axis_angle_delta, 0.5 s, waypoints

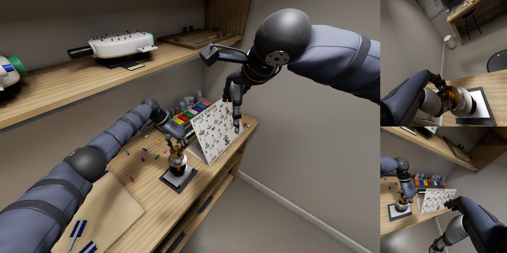R 492 -129 527, 0 0 -100, 100 0 0, 96, tips 15 -12 123, 21 106 124, 4 106 125, -13 107 122, -28 104 102. L 622 43 232, 0 0 -100, 30 95 0, 28, tips 17 -25 124, 23 -68 125, 6 -69 125, -9 -40 57, -22 -40 53. Base. Head -2 41. Camera 135 -3 775, 76 -3 -65, -3 -100 0

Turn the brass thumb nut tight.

right position: -0.1 0.1 0.0; rotation: 0.73 -0.54 -0.42 0.1
left rotation: 0.01 0.00 1.00 7.8; gripper: 2.8; thumb: -0.1 -0.1 0.0; index: 0.0 0.2 0.0; middle: 0.0 -0.1 0.0; ring: 0.0 0.0 0.0; little: 0.1 0.0 0.0
base: 0.0 0.0 0.0
